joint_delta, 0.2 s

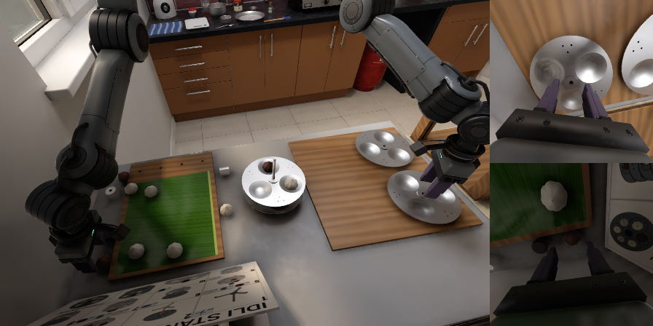R joints 18 9 13 49 21 -65 59, 468 -481 56, -2 -23 -97, 100 -7 0, 54. L joints 17 1 19 57 16 -72 27, 480 381 62, 0 0 -100, -87 49 0, 45. Torso joints 719. Base. Camera 755 -148 587, -67 10 -74, 20 98 -5

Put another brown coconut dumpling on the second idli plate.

R508495553502456483480500 B500500500
